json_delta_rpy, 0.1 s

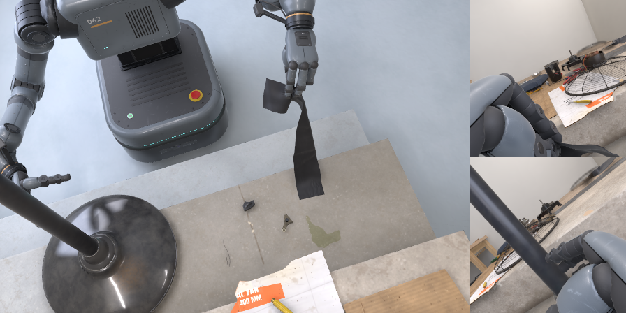R 542 -269 221, 35 92 -18, 94 -34 9, 96, tips 17 -13 122, 29 106 124, 6 107 125, -18 107 121. L 527 342 358, 45 -30 -84, -88 4 -48, 0, tips 16 -40 124, 24 -50 125, 6 -47 124, -14 -43 56. Camera 1102 163 1302, -44 1 -90, 27 95 -12

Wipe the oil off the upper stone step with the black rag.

{}
